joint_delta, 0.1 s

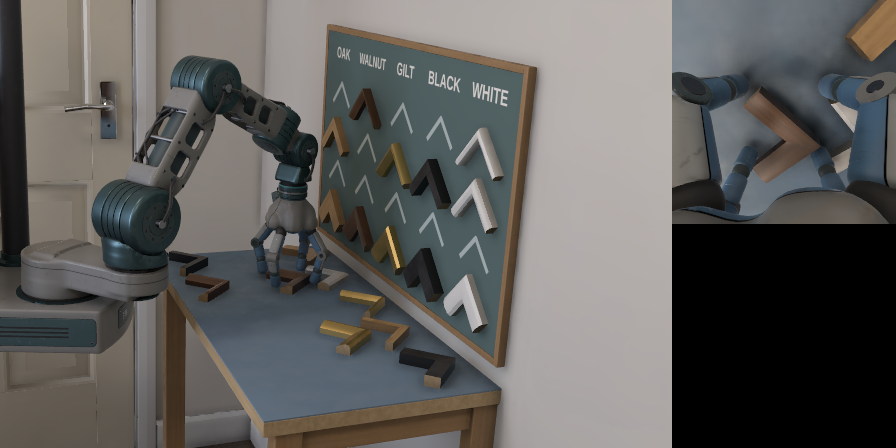R joints 29 -77 29 98 -1 53 75, 478 221 20, -1 0 -100, 89 -46 -1, 99, tips 0 -59 158, 59 0 158, 0 59 158, -58 0 158. Torso joints 461. Base. Camera 406 -1628 641, 9 96 -27, 100 -7 5

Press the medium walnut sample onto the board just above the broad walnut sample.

R502498499503500497500499t500500500i500500500m500500500r500500500 B500500500
